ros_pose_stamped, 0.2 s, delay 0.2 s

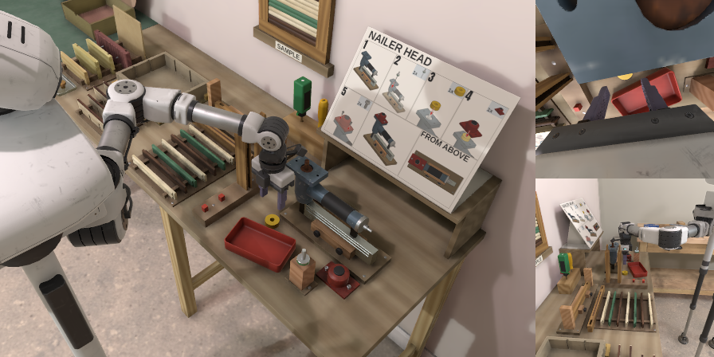R 688 9 104, 0 -1 -100, 10 -100 1, 56. Base. Camera 92 -714 1110, 44 55 -70, 78 -62 0
pose: {position: {x: 0.6881, y: 0.0093, z: 0.1035}, orientation: {x: 0.999, y: 0.048, z: 0.001, w: 0.003}}
gripper: {position: 0.0560}
base: {forward: 0.0000, left: 0.0000, turn_left: 0.000}

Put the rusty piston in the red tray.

pose: {position: {x: 0.6894, y: 0.0098, z: 0.1463}, orientation: {x: 0.984, y: 0.176, z: 0.022, w: -0.009}}
gripper: {position: 0.0499}
